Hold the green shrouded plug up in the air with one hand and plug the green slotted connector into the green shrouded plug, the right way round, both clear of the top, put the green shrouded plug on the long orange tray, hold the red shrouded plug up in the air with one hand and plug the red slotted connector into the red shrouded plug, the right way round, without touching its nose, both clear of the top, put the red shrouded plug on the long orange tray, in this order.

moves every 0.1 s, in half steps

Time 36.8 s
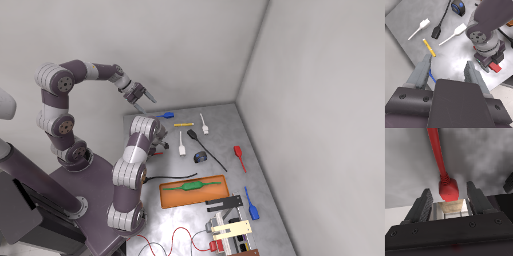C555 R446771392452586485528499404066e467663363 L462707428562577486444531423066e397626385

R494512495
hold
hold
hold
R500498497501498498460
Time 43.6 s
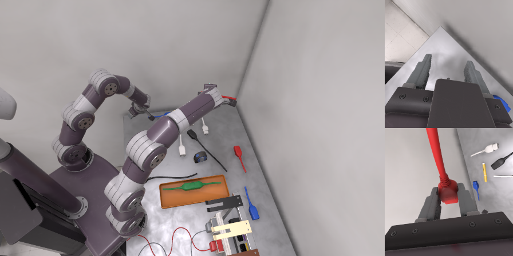C555 R529668417508568573499573432034e478631324 L433754455465587534570500571066e427648406

L502498497 B508484468
B511478456
R506498492 B514472445
B515467436
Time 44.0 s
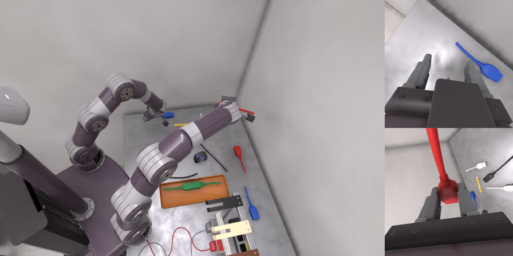C555 R550669398517568572490573433034e488631312 L459754448469587538579500562066e446648400

B516464429
B517463425
B518462423
B518462424
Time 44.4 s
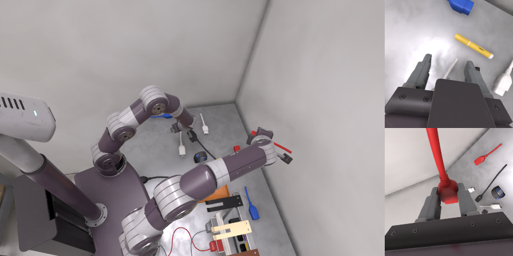C555 R580668359532568566476573437034e500631289 L502754428478587544590501543066e479648384

B517463428
B515466434
B514471442
B512477452
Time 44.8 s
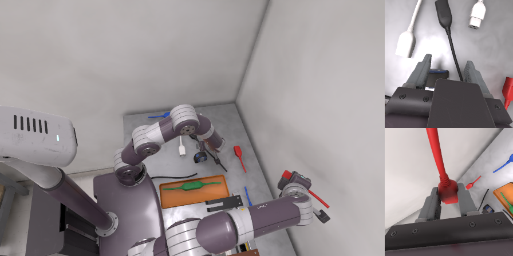C555 R599668318544568559464574443034e507631266 L537754401487587548597501524066e505648363

B509482464
B505489477
B502495490
hold
